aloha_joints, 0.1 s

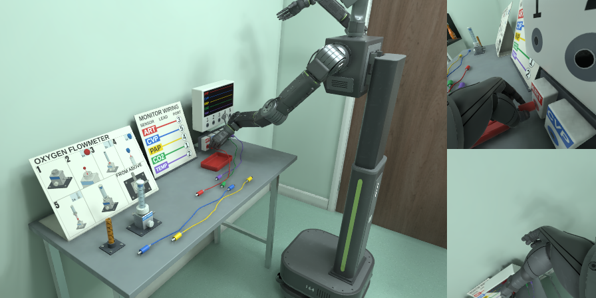R joints 119 67 -78 101 103 -66 107, 521 -225 711, 29 90 -34, 82 -41 -40, 81, tips 13 -10 103, 18 89 104, 3 90 105, -11 90 102, -24 88 86. L joints 35 16 -47 52 -12 -71 146, 612 280 51, 54 1 -84, 6 -100 3, 3, tips 11 -29 104, 13 -52 105, 6 -38 52, -8 -36 47, -18 -35 43. Torso joints 885. Base. Camera -407 1519 736, 55 -73 -40, -79 -61 1
[0.609, 0.278, -0.823, 0.899, -0.211, -1.233, 2.540, 0.04, 0.011, -0.029, 0.104, 0.013, -0.052, 0.105, 0.006, -0.038, 0.052, -0.008, -0.036, 0.047, -0.018, -0.035, 0.043, 2.084, 1.166, -1.359, 1.767, 1.794, -1.157, 1.861, 1.00, 0.013, -0.010, 0.103, 0.018, 0.089, 0.104, 0.003, 0.090, 0.105, -0.011, 0.090, 0.102, -0.024, 0.088, 0.086, 0.885, 0.000, 0.000, 0.000]

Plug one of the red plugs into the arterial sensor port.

[0.619, 0.270, -0.823, 0.879, -0.212, -1.221, 2.539, 0.00, 0.017, -0.047, 0.097, 0.016, -0.033, 0.097, 0.006, -0.038, 0.052, -0.008, -0.036, 0.047, -0.018, -0.036, 0.043, 2.082, 1.163, -1.360, 1.762, 1.794, -1.155, 1.858, 1.00, 0.013, -0.010, 0.103, 0.018, 0.089, 0.104, 0.003, 0.090, 0.105, -0.011, 0.090, 0.102, -0.024, 0.088, 0.086, 0.885, 0.000, 0.000, 0.000]
